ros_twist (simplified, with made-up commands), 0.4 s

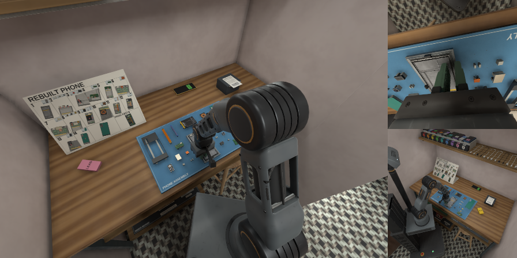R 365 199 37, 0 0 -100, -65 76 0, 14. Base. Head 10 53. Camera 13 179 696, 60 10 -80, 17 -99 0

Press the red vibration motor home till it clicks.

twist: {linear: {x: 0.000, y: -0.002, z: -0.023}, angular: {x: 0.00, y: 0.00, z: 0.00}}
gripper: {position: 0.014}
cmd_vel: {linear: {x: 0.000, y: 0.000}, angular: {z: 0.000}}
head: {pan: 0.00, tilt: 0.00}
